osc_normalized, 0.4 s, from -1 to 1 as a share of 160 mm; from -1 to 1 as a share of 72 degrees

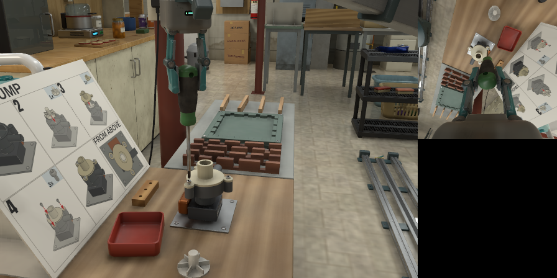R 848 420 270, 0 0 -100, 85 53 0, 32. Base. Camera 678 1035 407, 20 -92 -35, -98 -21 0

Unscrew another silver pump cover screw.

[-0.002, 0.002, -0.052, -0.001, 0.001, -0.017, 1.00, 0.000, 0.000, 0.000]
